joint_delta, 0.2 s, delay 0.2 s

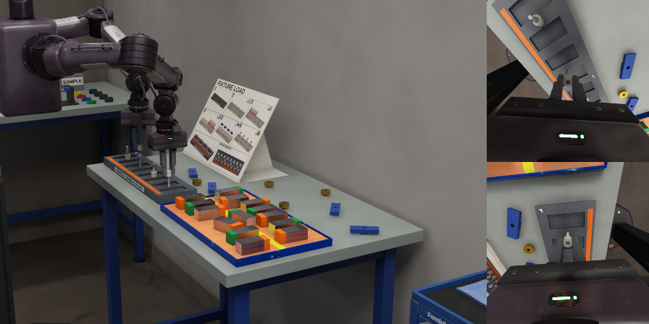R joints 106 61 -125 118 -68 -3 54, 394 -272 63, 0 0 -100, -100 -1 0, 16. L joints 99 5 -109 99 -70 7 59, 396 -42 87, -1 -1 -100, 82 -57 0, 17. Torso joints 788. Base. Camera -495 -2339 744, 47 84 -28, 87 -49 0

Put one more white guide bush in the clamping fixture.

R432492513470533463479484 L497499498499502497499483 T503 B500500500
